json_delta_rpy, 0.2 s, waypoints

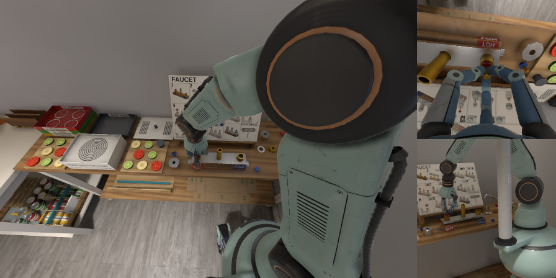R 368 214 114, 13 -1 -99, 54 84 6, 7, tips 0 -11 146, 10 6 146, -10 5 146. Base. Camera 43 202 689, 56 -7 -82, -12 -99 0

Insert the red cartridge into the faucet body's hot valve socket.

{"arm": {"position": {"x": -0.4, "y": 0.0, "z": -1.0}, "rotation": {"roll": 0.2, "pitch": 2.0, "yaw": 0.0}, "grip": 0.00, "thumb": {"thumb_x": 0.0, "thumb_y": 10.2, "thumb_z": -5.3}, "index": {"index_x": -12.0, "index_y": -8.0, "index_z": -7.0}, "middle": {"middle_x": 12.3, "middle_y": -7.7, "middle_z": -7.2}}, "base": {"forward": -0.1, "left": 0.0, "turn_left": 0.0}}
